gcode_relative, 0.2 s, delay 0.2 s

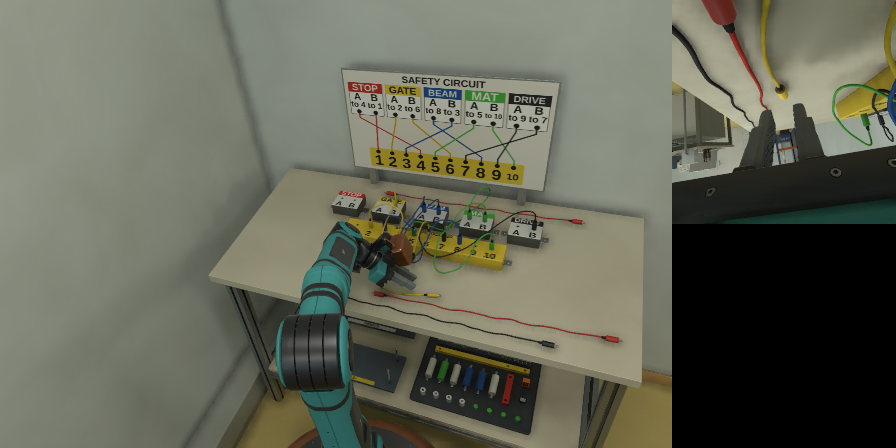R 486 -21 57, 16 -75 -65, 98 21 0, 21. Base. Camera -440 -353 1150, 66 38 -66, 39 -91 -14

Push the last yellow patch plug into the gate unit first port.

G91 G1 X3.4 Y-17.5 Z-14.5 A-0.2 B-0.1 C0.1 S20.5
